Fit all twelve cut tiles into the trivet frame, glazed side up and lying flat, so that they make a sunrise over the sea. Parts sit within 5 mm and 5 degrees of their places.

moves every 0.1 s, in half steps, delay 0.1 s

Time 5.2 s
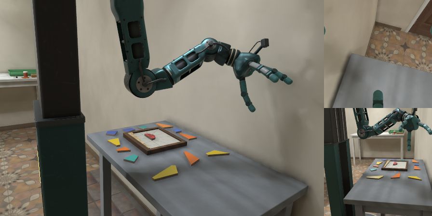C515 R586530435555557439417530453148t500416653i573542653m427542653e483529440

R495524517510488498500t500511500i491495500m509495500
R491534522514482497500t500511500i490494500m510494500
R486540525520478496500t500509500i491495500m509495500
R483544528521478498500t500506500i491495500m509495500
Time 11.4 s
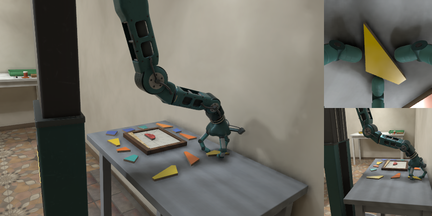C515 R561609483500600500422500437048t500468636i528516636m472516637e491527445

hold
hold
hold
Rt500505500i495497500m504497500
R500498500t500511500i490494500m509495500
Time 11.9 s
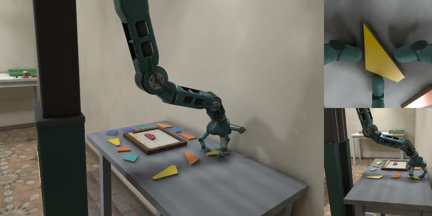C515 R561608482499600500422500437048t500468636i528516636m472516637e491527445

Rt500501500i497499499m502499499
Rt500501500i499499500m501499500
Rt500500499i498499499m502499498
Rt500504498i495497498m506497497
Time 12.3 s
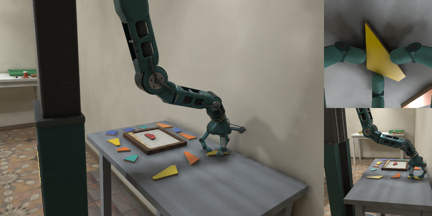C515 R561608482499600500422499437038t500472637i523513636m476514636e491527445

Ri495497498
Rm505497498
hold
hold
hold
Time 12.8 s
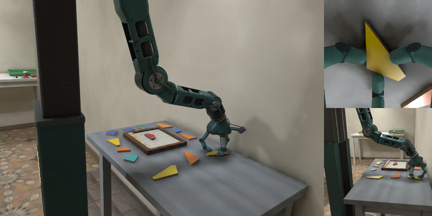C515 R561608482499600500422500437035t500474636i523513636m478513636e491527445

hold
R500496500
R499488501500498497500
R493476507504492487500i495497497
R485466516507482477500t500501500m504498498
